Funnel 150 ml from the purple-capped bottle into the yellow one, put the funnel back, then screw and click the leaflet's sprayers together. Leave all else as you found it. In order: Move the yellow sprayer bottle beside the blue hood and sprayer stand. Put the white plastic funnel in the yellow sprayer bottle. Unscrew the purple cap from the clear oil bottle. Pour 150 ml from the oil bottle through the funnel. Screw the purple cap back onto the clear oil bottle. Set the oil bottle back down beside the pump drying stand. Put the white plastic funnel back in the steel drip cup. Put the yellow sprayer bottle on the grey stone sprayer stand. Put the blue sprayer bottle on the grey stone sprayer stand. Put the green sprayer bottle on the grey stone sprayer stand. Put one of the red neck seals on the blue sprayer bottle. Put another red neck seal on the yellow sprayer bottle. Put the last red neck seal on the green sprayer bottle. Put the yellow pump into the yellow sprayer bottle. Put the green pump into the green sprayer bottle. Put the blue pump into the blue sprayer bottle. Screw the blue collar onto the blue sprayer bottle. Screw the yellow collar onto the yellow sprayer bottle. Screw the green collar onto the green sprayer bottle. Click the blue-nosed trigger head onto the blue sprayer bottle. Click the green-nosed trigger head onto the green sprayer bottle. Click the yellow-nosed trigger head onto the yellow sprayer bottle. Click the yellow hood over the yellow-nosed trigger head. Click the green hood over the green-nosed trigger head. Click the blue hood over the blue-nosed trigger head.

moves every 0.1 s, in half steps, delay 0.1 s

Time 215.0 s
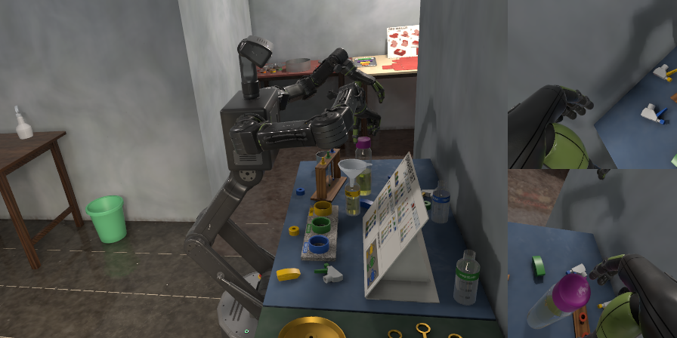C524 R586642622497600505578499562082t515498624i524595625m507596625r490540565l479540559e541600534 L604627686509599496409510540091t515507624i521400625m504401625r488400621l472401605e547623752

R480476377499530494500e422496427
R479476374498530496500e415502430
R479476374499530497500e409508435
R481476375498530496500e409510445
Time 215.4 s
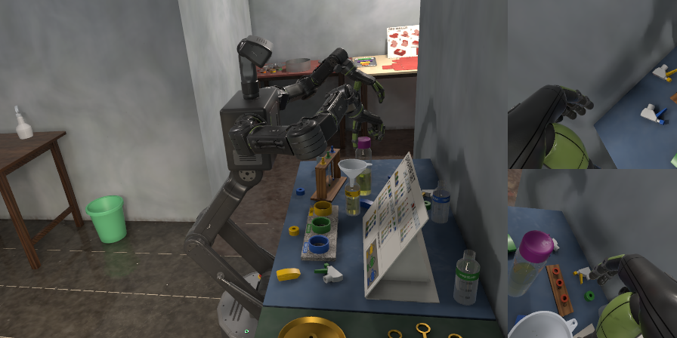C524 R582636595502600504590496543082t515498624i524595625m507596625r490540566l479540559e524598517 L604627685510599496409510540091t515507624i521400625m504401625r488400621l472401605e546623752

R479478374498530496500e408512454
R479476374498530496500e410512462
R479478374498530496500
R481478380498530496500
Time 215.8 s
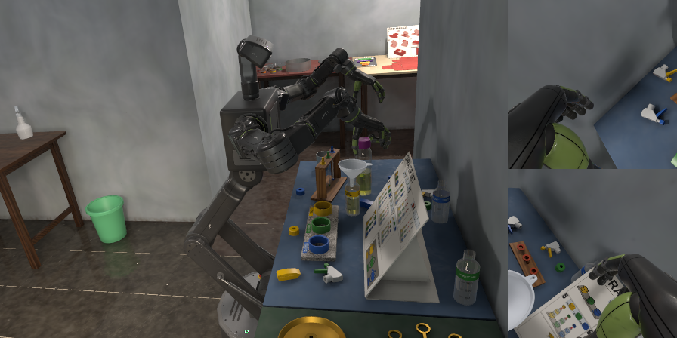C524 R579632568507600502597493521082t515498624i524595625m507596625r490540566l479540559e503601506 L604627685510599496409510540091t515507624i521400625m504401625r488400621l472401605e546623752

R483480391498528496500
R487484416499520497500
R491488443499514497500
R495492472
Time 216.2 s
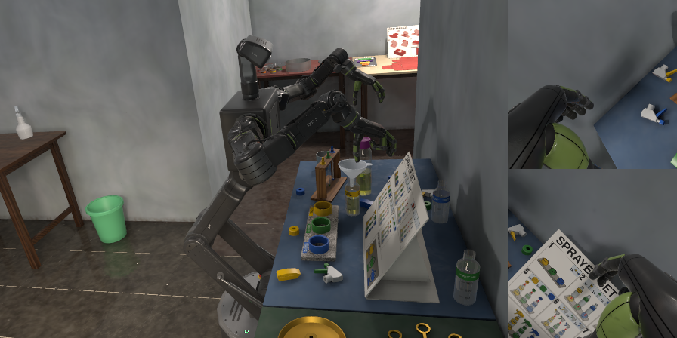C524 R576628547510600501599490504082t515498624i524595625m507596625r490540566l479540559e488606502 L604626685510599496409510540091t515507624i521400625m504401625r488400621l472401605e547623752

R496496492
hold
hold
hold
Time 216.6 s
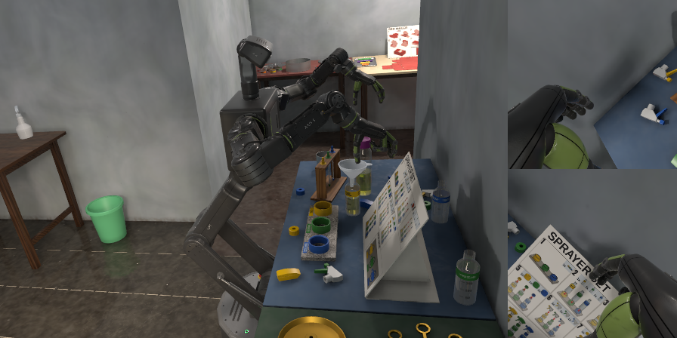C524 R576628544510599500599490502082t515498624i524595625m507596625r490540566l479540559e486606502 L604627685509599496409510540091t515507624i521400625m504401625r488400621l472401605e547623752

hold
R498498503
R499496504
hold
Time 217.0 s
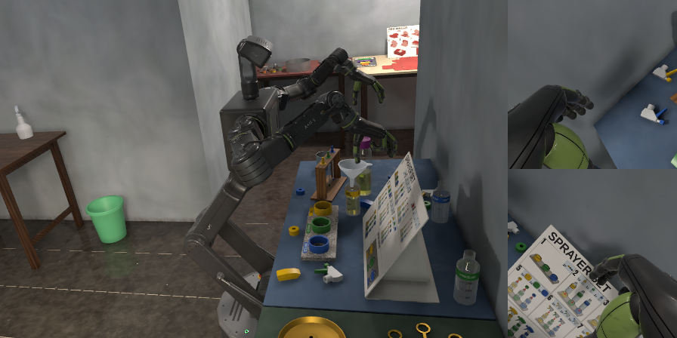C524 R576628545510599500599490502082t515498624i524595625m507596625r490540566l479540559e486606502 L604627685510599496409510540091t515507624i521400625m504401625r488400621l472401605e547623752

hold
hold
hold
L498498492502504501500e504494498
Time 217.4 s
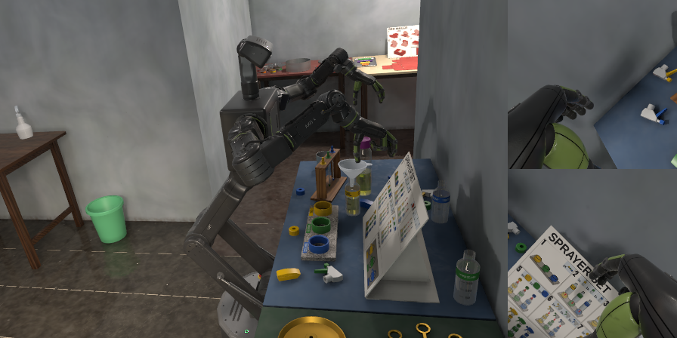C524 R576627545510599500599490502082t515498624i524595625m507596625r490540566l479540559e487606502 L604627685510599496409510540091t515507624i521400625m504401625r488400621l472401605e547623752

L500500476501512503500
R497500501 L502502455499520504500
L501504438498530506500
L500500422498538506500
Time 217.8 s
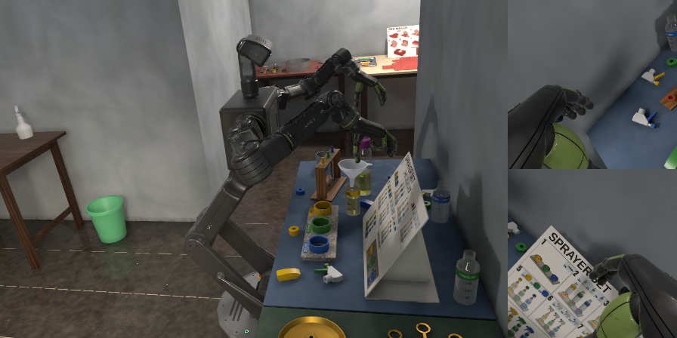C524 R576628545510599500599490502082t515498624i524595625m507596625r490540566l479540559e486605502 L605627678506600495414508550091t515507624i521400625m504401625r488400621l472401605e550623749

L494498406497544508500e556504444
L486496393498550506500e557498438
L479494382498556503500e562498421
L469490375498558503500e560494413
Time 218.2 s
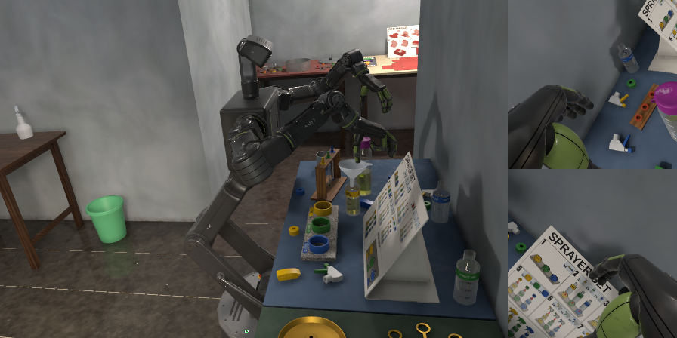C524 R576628545510599500599490502082t515498624i524595625m507596625r490540566l479540559e486606502 L603627657499600493436505576091t515507624i521400625m504401625r488400621l472401605e562624737

L461486369498560503500e556486405
L452488372499562502500e550484396
L444486377498562499500e540486396
L437486384497558498500e530482399
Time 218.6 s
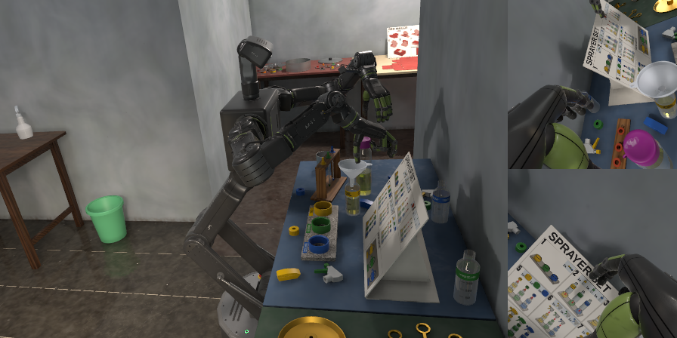C524 R576628545510599500599490502082t515498624i524595625m507596625r490540566l479540559e487606502 L595625629494600494477504597091t515507624i521400625m504401625r488400621l472401605e574622717

L434488394498554496500e522474404
L434488406499550497500e515476408
L438488421499542497500e508480418
Re500496500 L445492435499534497500e503482432
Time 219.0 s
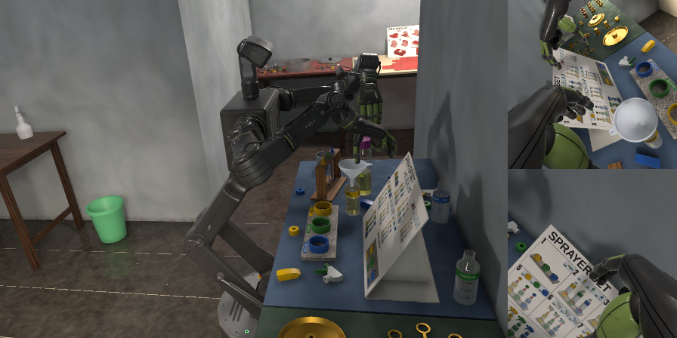C524 R576628545510599500599490502082t515498624i524595625m507596625r490540566l479540559e487606502 L581622606494600497517504599091t515507624i521400625m504401625r488400621l472401605e580616695

L455496452498528499500e499488448
L467496467498520499500e498490460
L480496484498512499500e499492477
L491498496
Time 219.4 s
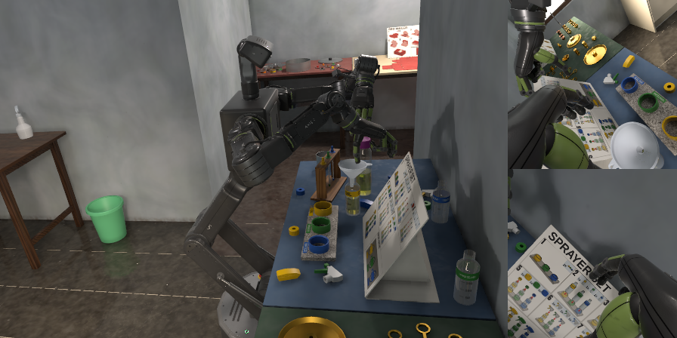C524 R576628545510599500599490502082t515498624i524595625m507596625r490540566l479540559e487606502 L573622596494600498535504594091t515507624i521400625m504401625r488400621l472401605e580613683

hold
hold
hold
hold
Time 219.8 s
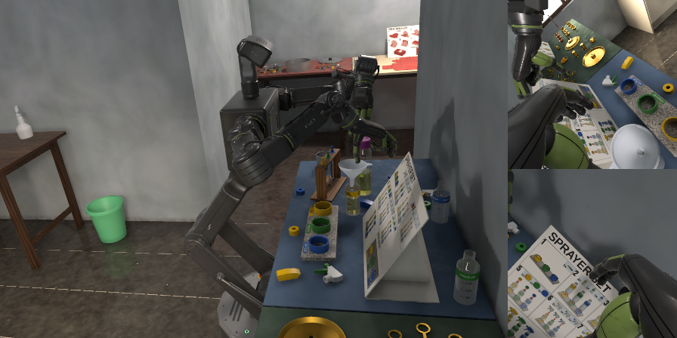C524 R576628545510599500599490502082t515498624i524595625m507596625r490540566l479540559e487606502 L572622596494600497536504593091t515507624i521400625m504401625r488400621l472401605e580613682

hold
hold
L500496507
hold
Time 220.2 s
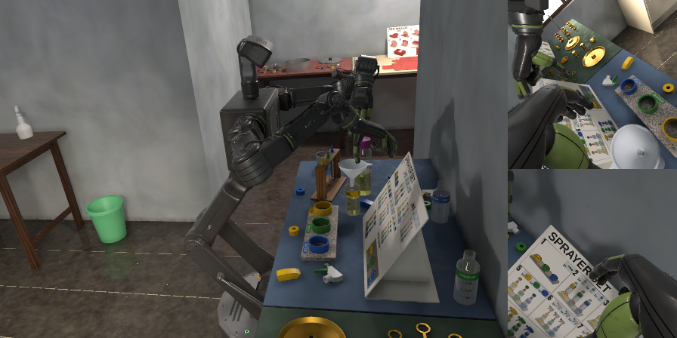C524 R576628545510599500599490502082t515498624i524595625m507596625r490540566l479540559e486606502 L572622596494600497536505593091t515507624i521400625m504401625r488400621l472401605e580613682

hold
hold
L494516501t500505499i500495499m500493500r500493500l500495497
L492536502500502500500t500515494i500485494m500484495r500484495l500487492
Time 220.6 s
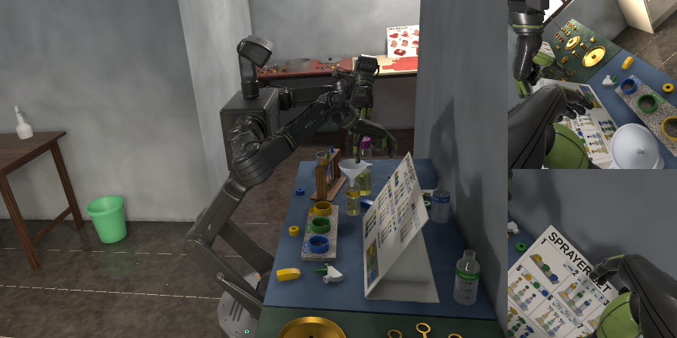C524 R576628545510599500599490502082t515498624i524595625m507596625r490540566l479540559e487606502 L572622596494600497536505593092t515507624i521400625m504400625r487400621l472401605e580613683

L490558500
L488574499498502499500
L490566500500504500500l499496497
L493546500
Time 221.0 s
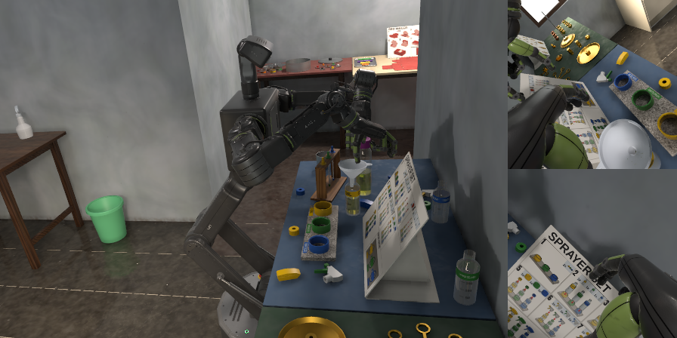C524 R576628545510599500599490502082t515498624i524595625m507596625r490540566l479540559e487606502 L570636596494600497537505593096t515521618i521386619m504385621r487384616l472389598e580621685

L494522501
Ll500499499
hold
hold
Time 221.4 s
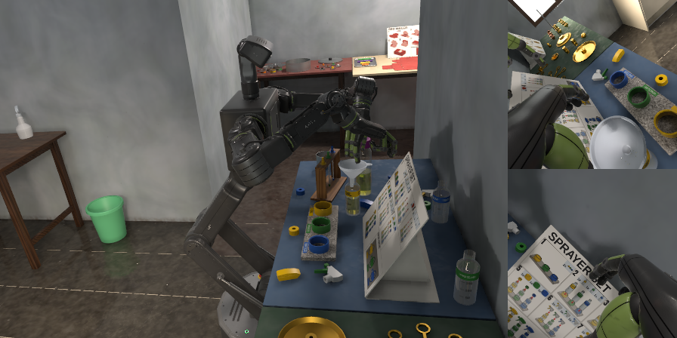C524 R576628545510599500599490502082t515498624i524595625m507596625r490540566l479540559e486606502 L570640595494600498538504592096t515522618i521386619m504385620r487384616l472388597e579625685

L499508502498500499500
L499522502
L498538503
L498546503
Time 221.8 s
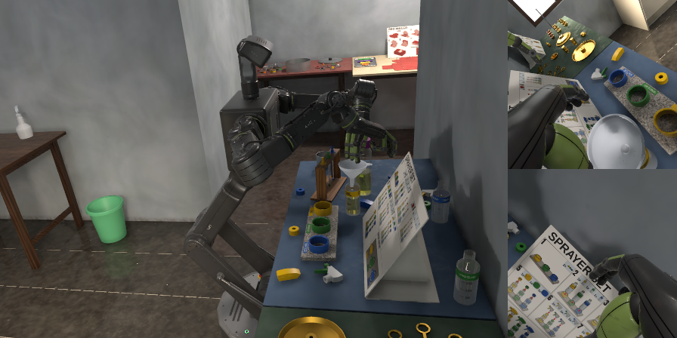C524 R576628545510599500599490502082t515498624i524595625m507596625r490540566l479540559e486606502 L570643595495600497538505592096t515522618i521386619m504385620r487384616l472389598e579626686

L498548503
L499544502
L497532501
L496520502
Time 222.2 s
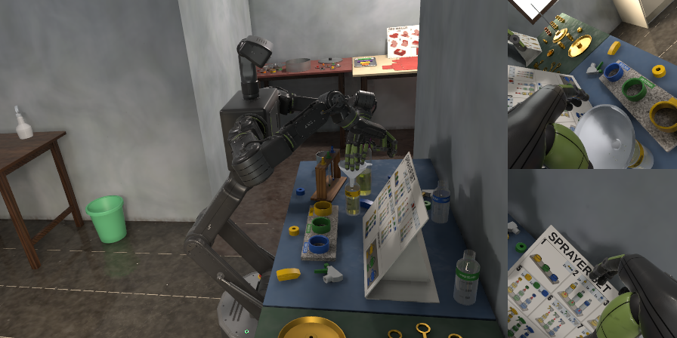C524 R576628545510599500599490502082t515498624i524595625m507596625r490540566l479540559e487606502 L570654595494600497538505592096t515522618i521386619m504385620r487384616l472389598e578633687

L498508503
hold
hold
hold
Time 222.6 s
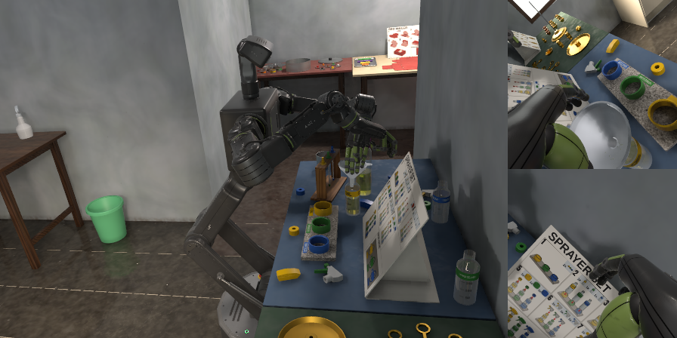C524 R576628545510599500599490502082t515498624i524595625m507596625r490540566l479540559e487606502 L570656595495600497538505592096t515522618i521386619m504385620r487384616l472389598e578634688

Lt500488506i500512506m500513505r500512505l500514509
Lt500487506
Lt500487505i500513505m500512504r500511504l500512506
Lt500489502i500510502m500507501r500508501
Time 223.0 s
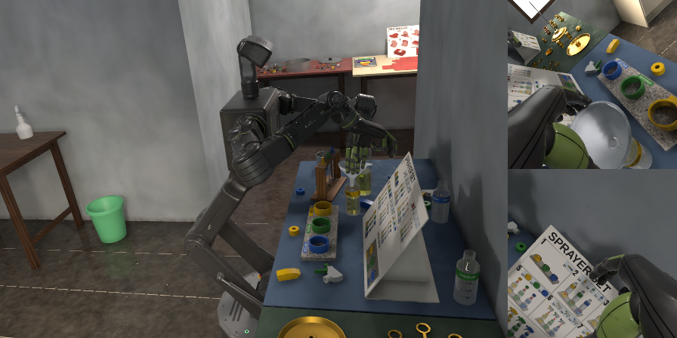C524 R576628545510599500599490502082t515498624i524595625m507596625r490540566l479540559e487606502 L570656595495600497538505592096t515511623i521396625m504396625r487395621l473403606e578634688

Lt500503499i500497499m500505500r500506500
Lm500505500r500506500
Li499501501m500499500r500505500
Lt500496501i499509502m500501500
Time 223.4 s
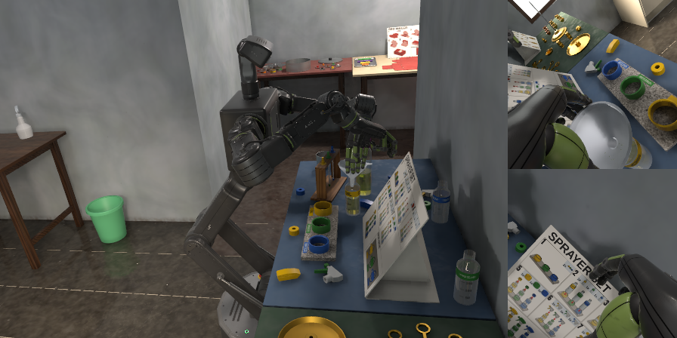C524 R576628545510599500599490502082t515498624i524595625m507596625r490540566l479540559e487606502 L570656595495600497538505592096t515513623i521394624m504402625r488403621l473408608e578634688

Lt500489502i499512502m500502500
Lt500486503i500510502m500504500
hold
Lt501483504i500513501m500507500r500506500l499501501
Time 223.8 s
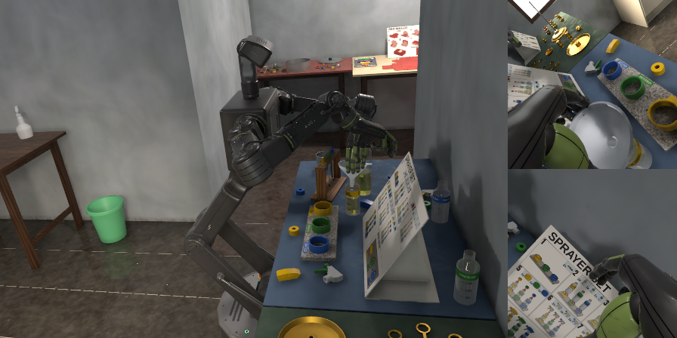C524 R576628545510599500599490502082t515498624i524595625m507596625r490540566l479540559e487606502 L570656595495600497538505592093t515510623i521401626m504403625r488405621l473408608e578634688

L499494502
L499486502
L497468501i500508501m500504500
L498448503e507464493
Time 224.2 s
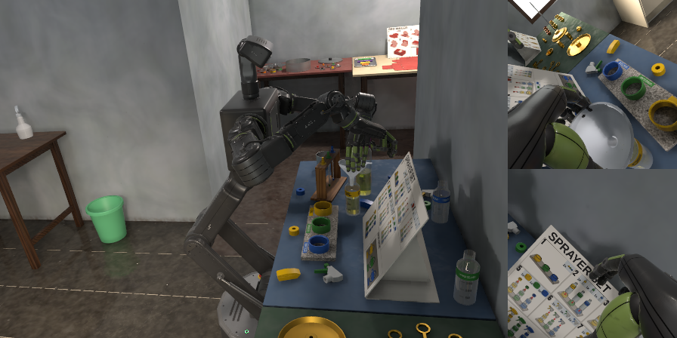C524 R576628545510599500599490502082t515498624i524595625m507596625r490540566l479540559e487606502 L570654595495600497538505592090t515510624i521405625m504406625r488410621l472409609e578634688

L499428504
L499416504r500502500
L496414517
L496420538
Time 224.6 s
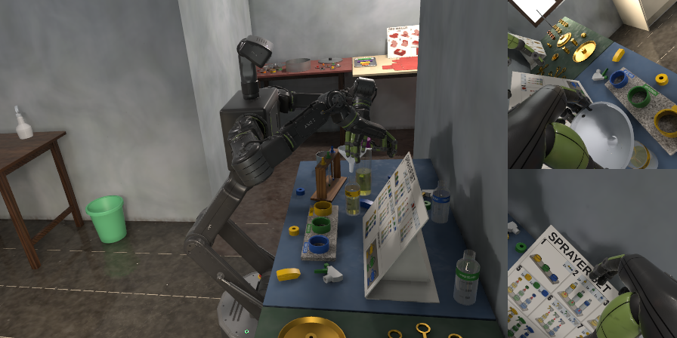C524 R576628545510599500599490502082t515498624i524595625m507596625r490540566l479540559e486606502 L570638596495600497538505592090t515509624i521404625m504406625r487410621l472409609e579625686

L492432568501500498500
L489442597
L487456615501500498500
L487466622e486494595
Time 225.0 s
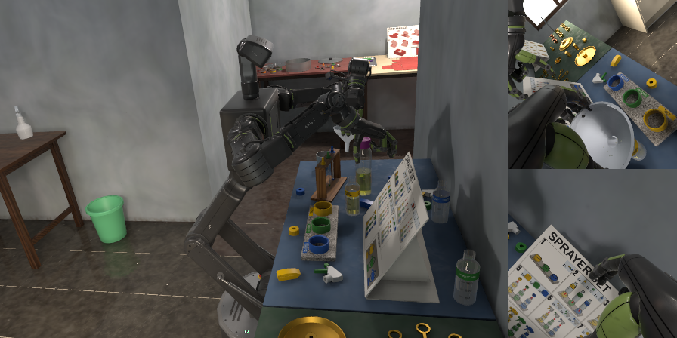C524 R576628545510599500599490502082t515498624i524595625m507596625r490540566l479540559e487606502 L568625612496600497538504592090t515509624i521404625m504406625r487411621l472409609e580618694

L486476624e478500599
L485486628e468504604
L485494631501500498500t499484503i499509501
L485498631
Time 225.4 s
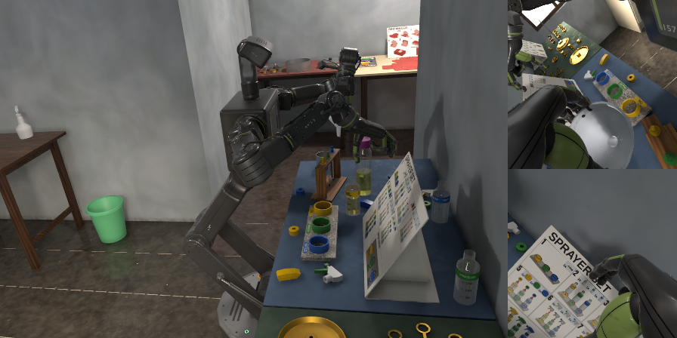C524 R576627545510599500599490502082t515498624i524595625m507596625r490540566l479540559e487606502 L565620638497600497538504592090t515509624i521404625m504406625r487411621l472409609e575618716

L485502631
L487504629
L487516622503502499500
L487536610
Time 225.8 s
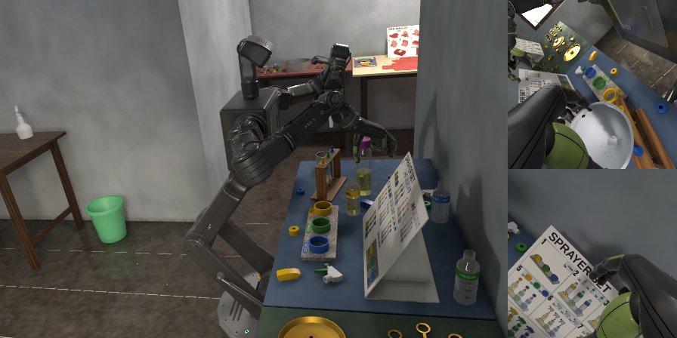C524 R576628545510599500599490502082t515498624i524595625m507596625r490540566l479540559e486606502 L562621666498600497538503593090t515509624i521404625m504406625r487411621l472409609e561622739

L490562595503500499500e388504588
L492588579
L492604572503500499500
L492610568
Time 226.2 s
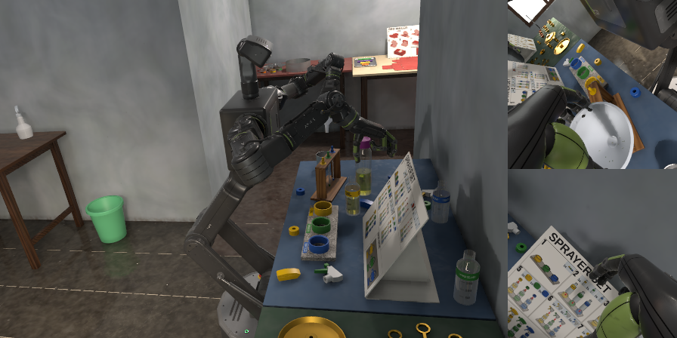C524 R576628545510599500599490502082t515498624i524595625m507596625r490540566l479540559e486606502 L560637685498600498538502592090t515509624i521404625m504406625r487411621l472409609e537622758

L493608563502500497500
L491606562e427436515
L493590553e455460506
L496566541e474474502
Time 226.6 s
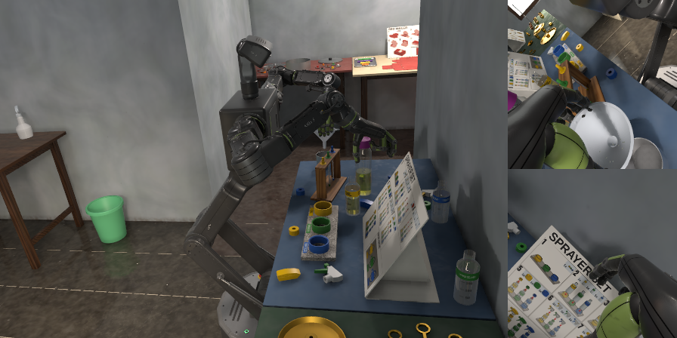C524 R576628545510599500599490502082t515498624i524595625m507596625r490540566l479540559e486606502 L559660699499600499538501593090t515509624i521404625m504406625r487411621l472409609e515609766

L497542525501502498500
L498516511
Lt499485503
hold
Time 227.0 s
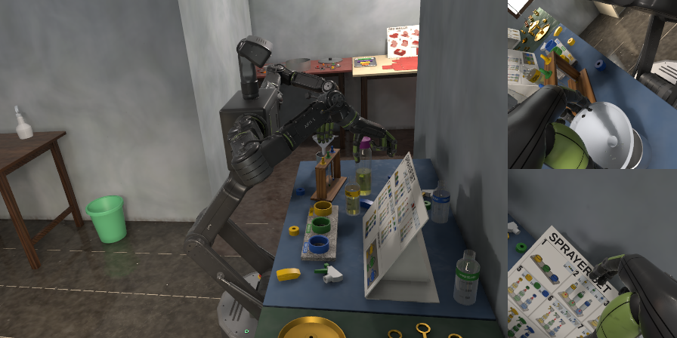C524 R576628545510599500599490502082t515498624i524595625m507596625r490540566l479540559e487606502 L558668703500600499538501592090t515509624i521404625m504406625r487411621l472409609e512605766

hold
hold
hold
L502500497
